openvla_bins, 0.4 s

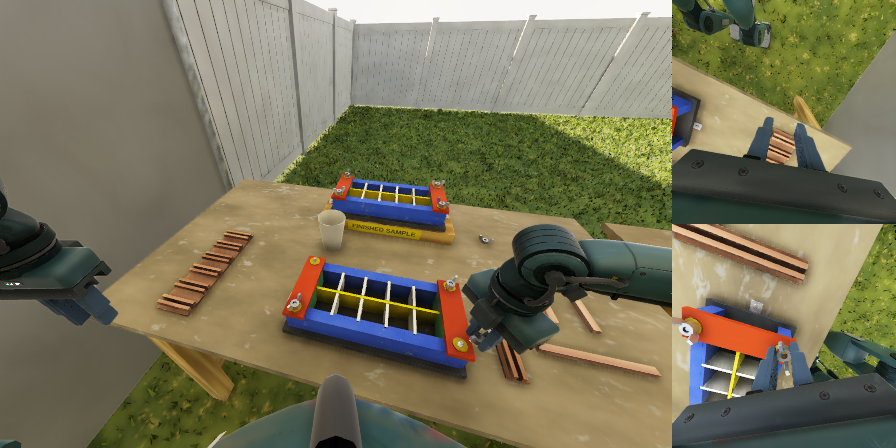R 258 203 402, 0 79 61, 30 59 -75, 18. L -368 138 340, 0 80 61, -100 1 -2, 30. Base. Head 0 38. Camera 532, 0 -79 -62

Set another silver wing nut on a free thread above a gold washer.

127 131 132 128 127 128 0 128 128 128 128 128 128 70 128 128 128 128 128
